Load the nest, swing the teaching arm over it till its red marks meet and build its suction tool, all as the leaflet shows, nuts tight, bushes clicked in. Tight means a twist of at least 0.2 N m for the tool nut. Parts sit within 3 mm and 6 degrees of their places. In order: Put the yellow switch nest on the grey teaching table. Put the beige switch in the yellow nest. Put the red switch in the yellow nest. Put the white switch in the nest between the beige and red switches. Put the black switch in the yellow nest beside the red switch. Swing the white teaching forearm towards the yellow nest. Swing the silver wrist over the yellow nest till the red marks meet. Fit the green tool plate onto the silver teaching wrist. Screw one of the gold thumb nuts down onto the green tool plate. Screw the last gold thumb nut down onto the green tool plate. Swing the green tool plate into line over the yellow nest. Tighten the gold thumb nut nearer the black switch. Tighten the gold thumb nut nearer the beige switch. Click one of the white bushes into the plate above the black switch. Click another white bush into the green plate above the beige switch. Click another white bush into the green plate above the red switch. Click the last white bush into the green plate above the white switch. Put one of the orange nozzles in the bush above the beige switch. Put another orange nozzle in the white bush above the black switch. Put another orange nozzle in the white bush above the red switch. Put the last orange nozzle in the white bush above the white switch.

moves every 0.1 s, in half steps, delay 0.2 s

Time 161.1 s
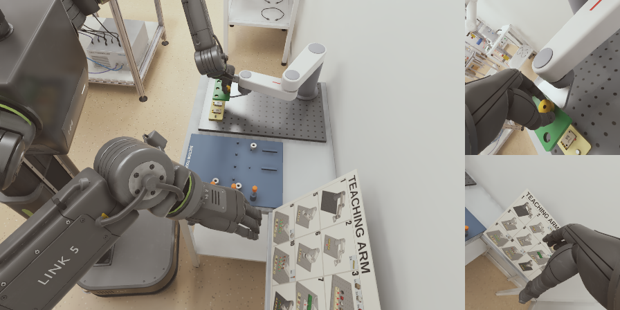C555 R497615297500600500600500506081t513490603i518589604m503590605r489590602l476588586e422583241 L498674439500600500453500412011t513477604i513445605m506462553r492465547l482465543e458578462

L497498503499660499500e354584628
L500496506500656497500e367574599
L501496504500650494500t501491498i502510498r499499500e405544560
L503496506499608493500t500496499i501504499r500499500e444520531
L501498504497554491500t499500500i500499500r500501500
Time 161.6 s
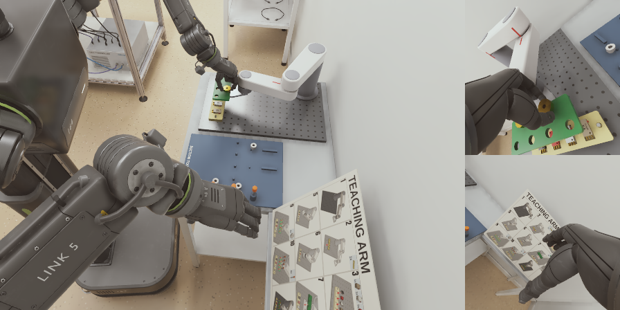C555 R497615297500600500600500506081t513490603i518589604m503590605r489590602l476588586e422584241 L498674438497600500400497500011t513477604i513444605m506462553r492465547l482465543e435589486

Re501500501 L500500503499480496500t499501500r500501500e480544511
L500498503499414499500t498501500i499498500
L499498501499370499500i500498500
L499496501499348496500e574528462
L499494499502342496500e608504439
